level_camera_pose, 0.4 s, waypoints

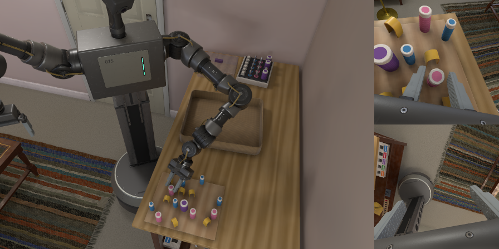R -590 722 576, 0 100 0, -96 0 -29, 110. L -65 1126 604, -44 74 -50, -75 0 66, 38. Base. Camera 1194, 0 75 66, 100 -1 0
R353681394500600500404500471110 L484782401456574450425500566038 B500500500

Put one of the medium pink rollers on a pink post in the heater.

L484784401457574449424500565038
